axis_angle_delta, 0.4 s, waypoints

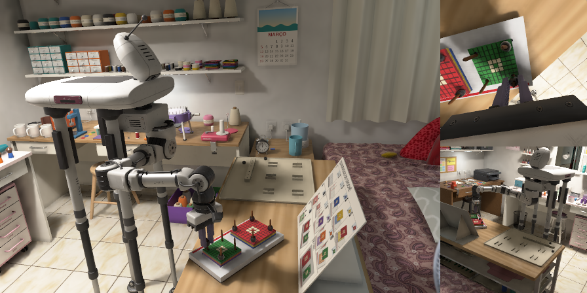R 584 -400 74, 0 0 -100, -51 -86 0, 19. Base. Camera 923 -1232 723, -30 89 -34, 95 30 -5

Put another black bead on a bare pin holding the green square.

position: 0.1 -0.1 -1.5; rotation: 0.98 -0.18 -0.13 0.6; gripper: 1.4
base: 0.0 0.0 0.0
